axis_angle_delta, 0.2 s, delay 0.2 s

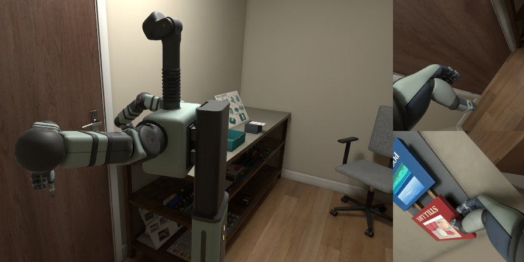R 436 -565 836, -40 -88 -26, 10 24 -97, 8, tips 14 33 102, 17 53 105, 3 54 105, -11 56 101. L 406 250 947, 0 0 -100, -90 43 0, 66, tips 12 0 105, 18 -78 105, 4 -78 105, -11 -79 102. Base. Camera -302 890 1413, 27 -92 -29, -96 -29 2

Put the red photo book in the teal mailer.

right position: 0.1 0.2 5.8; rotation: 0.90 -0.44 0.00 6.1; gripper: 0.0; thumb: 0.1 1.0 -0.3; index: 0.0 -0.9 -0.2; middle: 0.0 -0.3 -0.1; ring: 0.0 -0.1 0.0
left position: 0.0 0.0 0.0; gripper: 6.6; thumb: 0.0 0.0 0.0; index: 0.0 0.0 0.0; middle: 0.0 0.0 0.0; ring: 0.0 0.0 0.0
base: 0.0 0.0 0.0
